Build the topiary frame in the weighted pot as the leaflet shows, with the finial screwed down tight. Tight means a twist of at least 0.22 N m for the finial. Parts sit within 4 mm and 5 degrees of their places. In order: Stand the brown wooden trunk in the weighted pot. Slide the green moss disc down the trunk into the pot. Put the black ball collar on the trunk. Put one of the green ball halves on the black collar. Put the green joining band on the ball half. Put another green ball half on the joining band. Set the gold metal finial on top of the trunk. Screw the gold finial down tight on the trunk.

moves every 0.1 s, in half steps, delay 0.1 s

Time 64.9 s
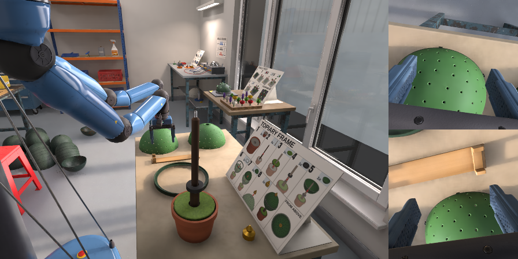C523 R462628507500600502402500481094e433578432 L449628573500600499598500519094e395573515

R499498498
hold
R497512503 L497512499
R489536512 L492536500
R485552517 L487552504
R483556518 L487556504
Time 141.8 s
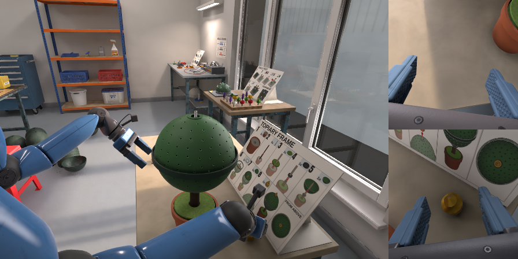C523 R544633377540568562584500445066e458577294 L457612437571571496495500400094e376582371

hold
hold
R502526512
R504552526
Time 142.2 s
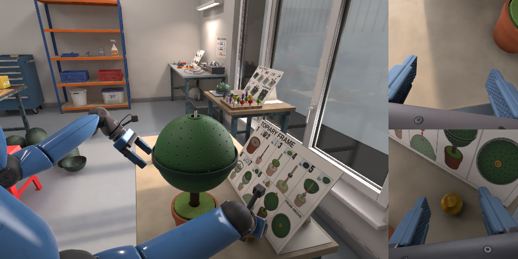C523 R545633377540568562584500446066e458577294 L457612437571571496495500400094e376582371

R505554528
R504546520
R502538512
R502528506498502501500
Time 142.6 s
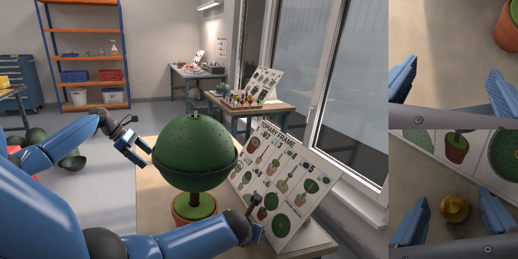C523 R545645383540568562584500446066e464573300 L457612437570571496495500400094e376582371

R500514500
R499504498
hold
R500500500500500500460
R500500500500500500460
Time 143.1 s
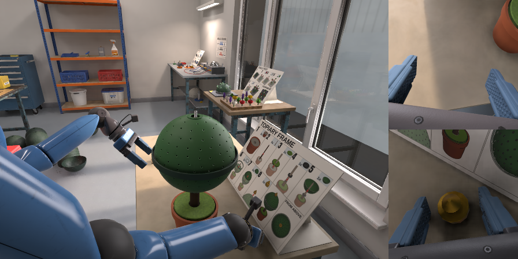C523 R546648383540569561584500445066e466572303 L457612437571571496495500400094e376582371

R500498500500500500460
R500498500500500500460
R500500500500500500460
R500500500500500500490
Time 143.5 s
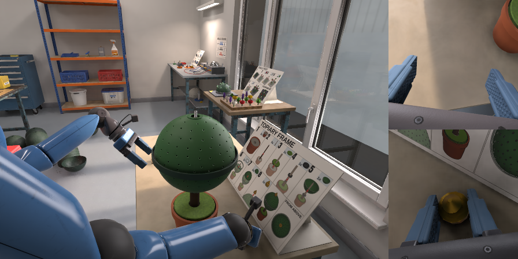C523 R546648383540569561584500445038e466572303 L457612437571571496495500400094e376582371

R500500500500500500490
R500500500500500500490
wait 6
R499502503
hold
hold
hold
R501496502
R500488500
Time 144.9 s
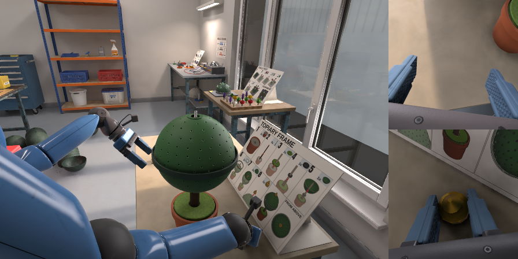C523 R546648383540569561584500445038e466572303 L457612437571571496495500400094e376582371

R500478500
R500468500
R505454503500498500500 L499500498499500498500
R512440505500494500500 L501504497501498496466
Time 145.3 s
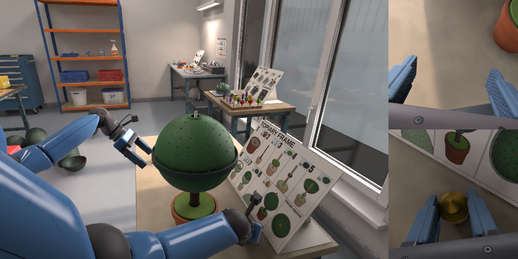C523 R546644383540569561584500445038e464573301 L457612437570571496495500400094e376582371

R526430511500490500500 L503512495501498491500
R538422515500486500500 L506516492500498487500
R542412520500482500500 L506520492499496484500
R539406523500480500500 L507522489499496484500
